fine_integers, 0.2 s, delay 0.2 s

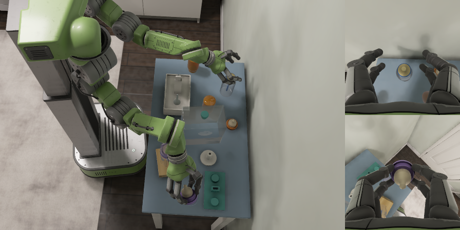R 375 -593 303, 15 -57 -80, -81 -53 23, 35, tips 20 -24 145, 18 27 147, -18 26 147, -18 -27 146. L 660 -75 198, 79 -4 -61, -13 -99 -9, 85, tips 18 50 146, 18 -51 147, -18 -50 147, -18 50 147. Base. Camera 286 -808 1407, 6 41 -91, 99 -12 1
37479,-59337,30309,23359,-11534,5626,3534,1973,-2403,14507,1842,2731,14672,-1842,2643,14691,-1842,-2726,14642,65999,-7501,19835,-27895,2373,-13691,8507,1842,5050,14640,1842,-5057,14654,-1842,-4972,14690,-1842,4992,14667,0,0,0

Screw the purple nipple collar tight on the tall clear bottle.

44127,-51942,29049,25912,-9929,5000,2057,1868,498,13206,1842,-1867,12170,-1842,-1907,12142,-1842,1824,12192,65568,-6412,24081,-21196,9194,-16845,8431,1842,4916,14666,1842,-5100,14637,-1842,-5010,14688,-1842,5030,14665,-3,-6,2
